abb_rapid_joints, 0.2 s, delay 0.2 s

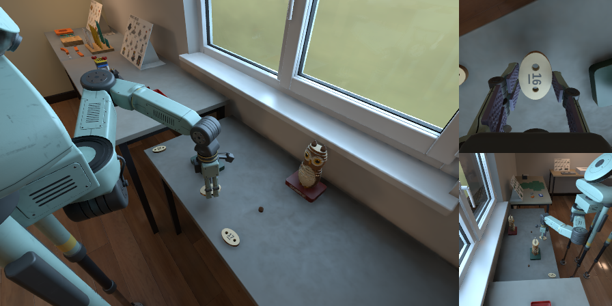R joints -66 103 91 141 83 79 -44, 534 -29 68, 1 0 -100, 51 86 0, 47. Torso joints 607. Base. Camera 186 -438 697, 55 51 -66, 68 -73 1
MoveAbsJ [-65.5,102.9,90.9,140.9,82.8,79.2,-44.0], vmax, fine, tool0;
g_MoveTo 47.5;
Set_torso [607.2];
Set_base [0.0,0.0,0.0];

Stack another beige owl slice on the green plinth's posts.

MoveAbsJ [-69.0,104.4,74.2,129.2,68.7,92.3,-1.1], vmax, fine, tool0;
g_MoveTo 38.9;
Set_base [0.0,0.2,0.0];
